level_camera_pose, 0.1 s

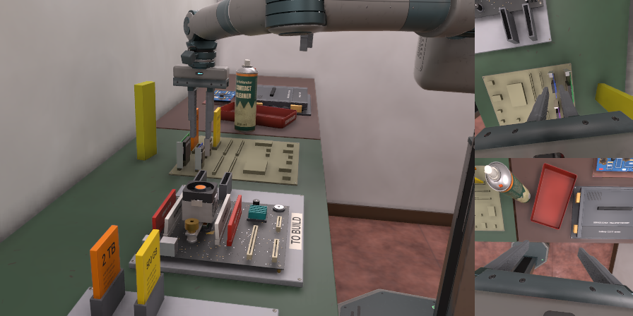R 247 140 1634, 0 100 0, 27 0 96, 128. L -82 316 1100, 0 100 -1, -99 0 14, 27. Base. Camera 411, 1 33 95, 100 -3 0
R562535658500600500527500596128 L480579525500600499401500514027 B500500500

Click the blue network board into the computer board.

L480584525500600500401500514027
